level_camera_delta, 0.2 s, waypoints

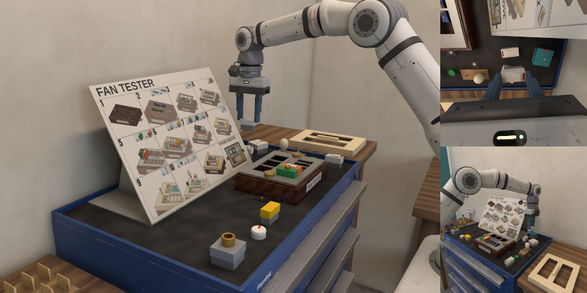R 86 271 1136, 0 100 0, -88 0 48, 44. Camera 389, 0 30 95, 100 -1 0

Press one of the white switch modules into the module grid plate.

R525499438500502500491
